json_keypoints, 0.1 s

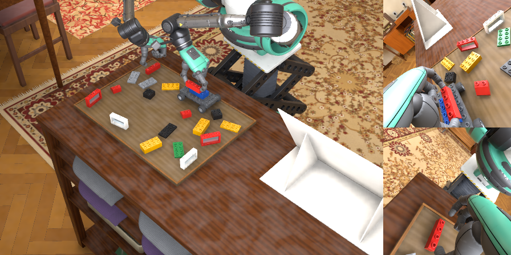R 455 -79 876, 1 1 -100, -98 -18 -1, 40, tips 15 9 116, 15 84 117, 6 43 74, -10 40 66, -21 40 59. L 439 166 912, 1 1 -100, 21 -98 -1, 39, tips 15 -10 117, 15 -83 117, 6 -45 62, -10 -43 56, -22 -41 51. Base. Camera 1164 1216 1969, -40 -59 -70, -82 57 -1
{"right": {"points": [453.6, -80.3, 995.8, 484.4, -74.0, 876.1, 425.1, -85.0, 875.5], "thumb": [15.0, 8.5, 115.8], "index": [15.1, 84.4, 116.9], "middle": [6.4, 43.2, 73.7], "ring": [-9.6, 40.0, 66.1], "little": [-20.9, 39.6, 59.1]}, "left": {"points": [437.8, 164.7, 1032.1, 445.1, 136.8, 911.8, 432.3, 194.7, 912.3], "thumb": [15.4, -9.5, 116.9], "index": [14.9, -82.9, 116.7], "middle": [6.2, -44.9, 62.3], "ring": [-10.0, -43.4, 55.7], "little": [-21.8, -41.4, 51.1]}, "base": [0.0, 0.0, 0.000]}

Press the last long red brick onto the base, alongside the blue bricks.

{"right": {"points": [453.4, -80.5, 995.8, 484.2, -74.1, 876.2, 425.0, -85.1, 875.5], "thumb": [14.9, 8.5, 115.8], "index": [14.7, 84.3, 117.7], "middle": [6.4, 43.1, 74.1], "ring": [-9.8, 40.1, 65.4], "little": [-20.7, 39.6, 59.2]}, "left": {"points": [438.2, 164.6, 1031.8, 443.6, 143.5, 911.7, 433.8, 186.5, 911.8], "thumb": [16.1, -21.1, 115.2], "index": [16.0, -72.0, 115.0], "middle": [6.2, -44.9, 62.2], "ring": [-10.1, -43.7, 55.5], "little": [-21.1, -40.5, 51.8]}, "base": [0.1, 0.0, 0.000]}
